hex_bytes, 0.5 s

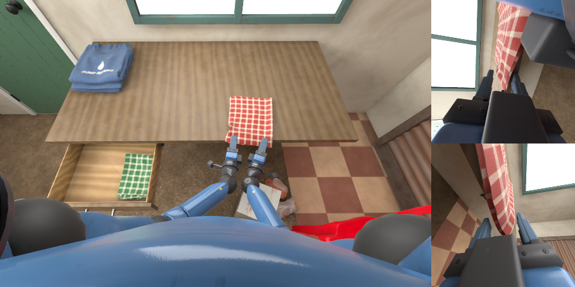R 227 803 424, 37 12 92, 5 -99 11, 58. L 84 785 430, 16 17 97, -3 98 -17, 42. Base. Camera 1595, 0 88 47, 100 0 0

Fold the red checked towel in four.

80884981C8008008007FE8008008008008008008DB800800800
